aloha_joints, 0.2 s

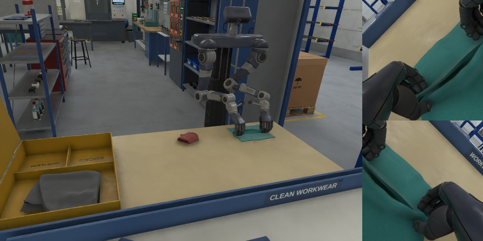R joints -20 0 5 100 0 -62 4, 451 -92 17, 1 4 -100, 98 21 2, 22, tips 15 28 124, 21 66 125, 4 65 125, -12 66 122, -28 68 109. L joints 91 -39 -73 100 -13 -57 -39, 450 85 16, 1 -4 -100, -98 20 -1, 23, tips 15 -28 124, 21 -66 125, 4 -65 125, -13 -66 122, -28 -68 110. Torso joints 630. Base. Camera 1850 -949 809, -87 28 -41, 29 96 4
[1.580, -0.680, -1.270, 1.739, -0.219, -0.990, -0.681, 0.24, 0.015, -0.028, 0.124, 0.021, -0.066, 0.125, 0.004, -0.065, 0.125, -0.013, -0.066, 0.122, -0.028, -0.068, 0.110, -0.356, -0.005, 0.087, 1.745, -0.006, -1.078, 0.069, 0.23, 0.015, 0.028, 0.124, 0.021, 0.066, 0.125, 0.004, 0.065, 0.125, -0.012, 0.066, 0.122, -0.028, 0.068, 0.109, 0.630, 0.000, 0.000, 0.000]

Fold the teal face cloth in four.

[1.584, -0.678, -1.271, 1.735, -0.223, -0.992, -0.681, 0.36, 0.015, -0.020, 0.125, 0.020, -0.069, 0.125, 0.003, -0.070, 0.126, -0.013, -0.067, 0.122, -0.027, -0.069, 0.110, -0.356, -0.004, 0.087, 1.738, -0.008, -1.078, 0.070, 0.36, 0.014, 0.021, 0.125, 0.021, 0.070, 0.125, 0.004, 0.070, 0.126, -0.012, 0.067, 0.122, -0.027, 0.069, 0.109, 0.630, 0.000, 0.000, 0.000]
